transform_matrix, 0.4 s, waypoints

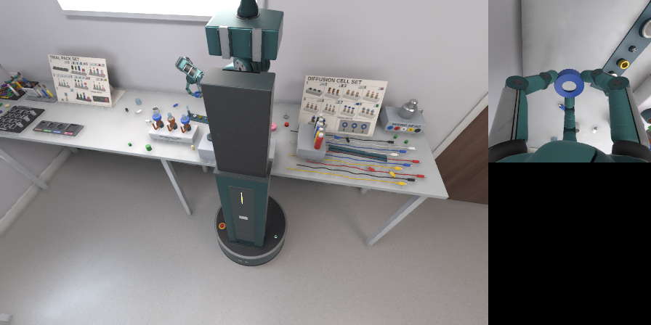R 465 427 101, 0 0 -100, -98 22 0, 42, tips 0 -30 152, 25 14 152, -26 15 152. Base. Camera -699 -157 986, 60 16 -79, 21 -98 -3
matrix: -0.222 -0.975 -0.002 0.465 -0.975 0.222 -0.002 0.427 0.002 0.001 -1.000 0.101; gripper: 0.042; thumb: 0.000 -0.030 0.152; index: 0.025 0.014 0.152; middle: -0.026 0.015 0.152
base: 0.000 0.000 0.000

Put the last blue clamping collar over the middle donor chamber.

matrix: -0.214 -0.977 -0.001 0.462 -0.977 0.214 -0.002 0.428 0.002 0.001 -1.000 0.161; gripper: 0.027; thumb: 0.000 -0.019 0.148; index: 0.011 0.007 0.147; middle: -0.013 0.008 0.147
